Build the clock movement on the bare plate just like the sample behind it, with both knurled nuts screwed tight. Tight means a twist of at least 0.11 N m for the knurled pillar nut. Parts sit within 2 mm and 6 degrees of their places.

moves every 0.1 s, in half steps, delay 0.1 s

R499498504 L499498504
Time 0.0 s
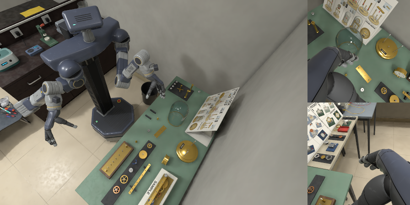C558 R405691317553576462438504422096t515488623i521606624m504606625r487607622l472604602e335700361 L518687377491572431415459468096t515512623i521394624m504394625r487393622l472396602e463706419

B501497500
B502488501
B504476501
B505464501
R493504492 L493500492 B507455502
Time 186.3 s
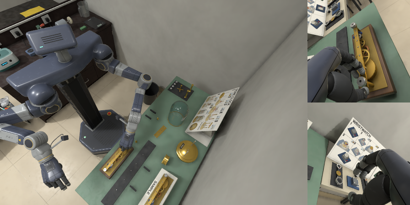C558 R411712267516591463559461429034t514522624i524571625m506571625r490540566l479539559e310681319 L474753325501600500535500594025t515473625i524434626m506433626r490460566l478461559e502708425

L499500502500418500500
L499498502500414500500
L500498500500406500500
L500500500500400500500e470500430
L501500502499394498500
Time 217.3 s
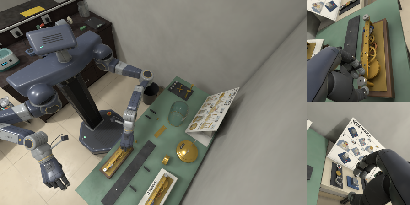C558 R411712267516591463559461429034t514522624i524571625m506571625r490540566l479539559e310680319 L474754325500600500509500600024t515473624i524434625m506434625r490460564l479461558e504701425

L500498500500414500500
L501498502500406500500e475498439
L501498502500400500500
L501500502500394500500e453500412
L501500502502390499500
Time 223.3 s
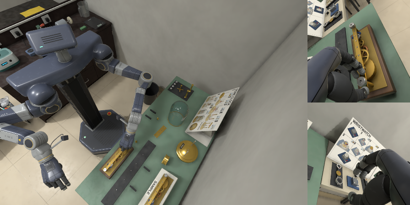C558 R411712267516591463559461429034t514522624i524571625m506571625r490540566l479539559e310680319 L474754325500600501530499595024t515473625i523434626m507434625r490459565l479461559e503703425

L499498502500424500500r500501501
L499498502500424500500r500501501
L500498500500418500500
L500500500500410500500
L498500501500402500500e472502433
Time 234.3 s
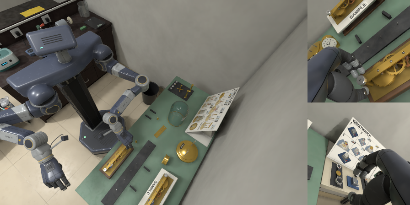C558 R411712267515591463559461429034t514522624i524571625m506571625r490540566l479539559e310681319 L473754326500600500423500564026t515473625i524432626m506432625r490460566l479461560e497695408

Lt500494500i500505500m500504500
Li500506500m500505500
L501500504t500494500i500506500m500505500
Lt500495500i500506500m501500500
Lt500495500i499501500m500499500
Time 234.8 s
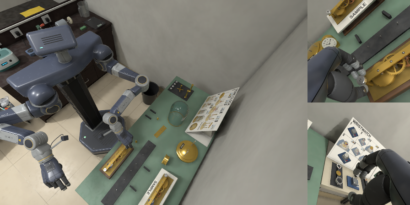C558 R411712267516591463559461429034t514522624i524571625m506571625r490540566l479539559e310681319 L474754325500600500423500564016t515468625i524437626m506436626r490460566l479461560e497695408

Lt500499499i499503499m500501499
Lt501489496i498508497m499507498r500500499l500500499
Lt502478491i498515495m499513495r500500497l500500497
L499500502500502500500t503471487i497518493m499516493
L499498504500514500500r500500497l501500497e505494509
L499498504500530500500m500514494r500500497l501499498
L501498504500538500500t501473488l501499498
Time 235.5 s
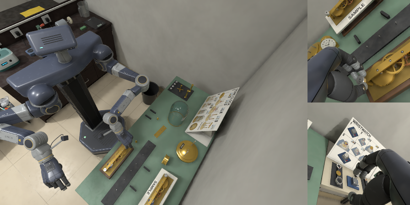C558 R411712267516591463559461429034t514522624i524571625m506571625r490540566l479539559e310681319 L473754325500600500426500567010t517464624i524440625m505437625r490460563l479461557e498694409

L501498504500538500500r500500497l500500498e515498529
L501498504498538501500
L499498504498540501500t498473488m500512495r500499497l500500498
L499498504500540500500t497476490i497514495m500510496l500499498e512492528
L499498502500538500500t497475488i497515494m501511495r500499498l500499498
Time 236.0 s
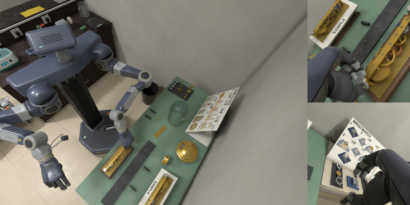C558 R411712267516591463559461429034t514522624i524571625m506571625r490540566l479539559e310681319 L474754326500600500454500589009t519464624i524440625m505439624r490460559l479460553e502694418

L501498502500538500500t496474488i497516494m501512495r499499498
L499498502498536501500t496480491i497513495m500509496r500499499
L499498502498522501500t497493498i499504499m500502499r500500501
Lt498501500i499500500m500498500l500500501
L496498501500502500500t497503500i500499499m500496500
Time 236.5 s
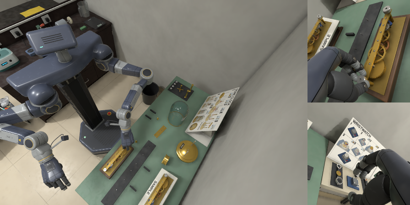C558 R412712267515591463559461429034t514522624i524571625m506571625r490540566l479539559e310681319 L474754326500600500483500598009t522463623i525439626m504440624r490458557l478459552e504693423

Lt497504500i500498499m500495500
Lt498504500i500496500m500496500
Lt497511501i500491501m501490501r500501503l500500502
Lt496510501m501493501r500502503l500500503
L501498504i499495500m501497501r500501506l500500503
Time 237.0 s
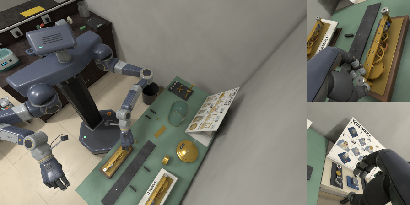C558 R411712267516591463559461429034t514522624i524571625m506571625r490540566l479539559e310681319 L474754326500600500484500599022t519470624i525433626m505432625r490459559l478459553e504693423

Ll500500503
Lt499501500m501501500l501502503
Lt499501500r500500502l501502503
hold
hold
L499476504l500500501
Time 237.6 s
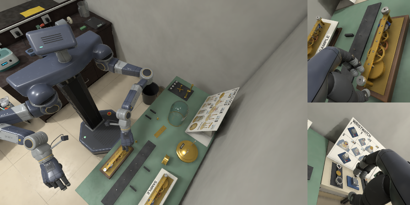C558 R411712267516591463559461429034t514522624i524571625m506571625r490540566l479539559e310681319 L474754326500600500483500599034t516478625i524428626m506429625r490460565l479461559e504693423

L498452507e504470505
L497440518493500498500e509466524
L495440531484500494500
L492446544474500491500
L491454553467500489500
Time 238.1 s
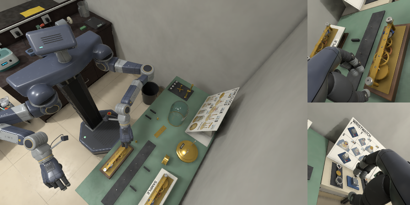C558 R411712267516591463559461429034t514522624i524571625m506571625r490540566l479539559e310681319 L473741330503600491484509598034t516478625i524428626m506429625r490460566l479461560e506688431

L490458557465500488500
L488458556467500487500
L489466547472500490500
L492474536479500494500
L496486520489500497500
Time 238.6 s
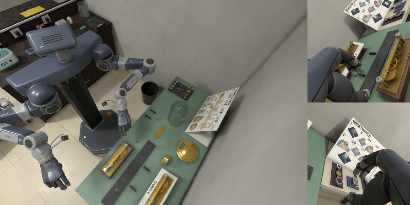C558 R411712267516591463559461429034t514522624i524571625m506571625r490540566l479539559e310681319 L471731341513593465486537592034t515478625i524428626m506429625r490460566l479461560e508694448

hold
hold
hold
hold
hold
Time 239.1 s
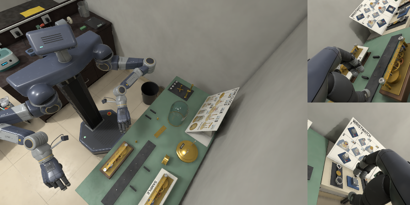C558 R411712267516591463559461429034t514522624i524571625m506571625r490540566l479539559e310681319 L471729343514591460486542590034t515478625i524428626m506429625r490460566l479461560e507696451

hold
hold
hold
hold
hold
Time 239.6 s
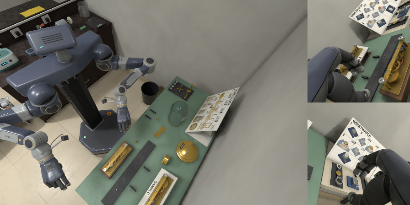C558 R411712267516591463559461429034t514522624i524571625m506571625r490540566l479539559e310681319 L471729343514591460486542590034t515478625i524428626m506429625r490460566l479461560e507696451

hold
hold
hold
hold
hold
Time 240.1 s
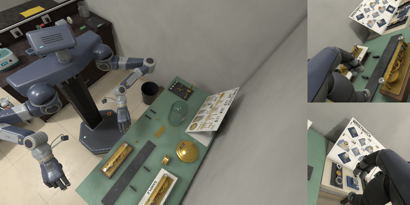C558 R411712267516591463559461429034t514522624i524571625m506571625r490540566l479539559e310681319 L471729343514591460486542590034t515478625i524428626m506429625r490460566l479461560e507696451

done
